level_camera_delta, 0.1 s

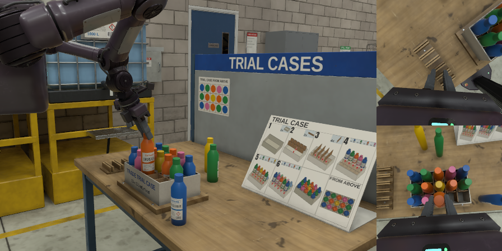R -140 250 1117, 37 89 26, 57 0 -82, 25. L -251 273 1423, 20 98 -3, -14 0 -99, 18. Base. Camera 1290, 0 19 98, 100 -1 0

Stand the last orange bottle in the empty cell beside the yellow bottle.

R499514500500500500495 L499500500 B500500500
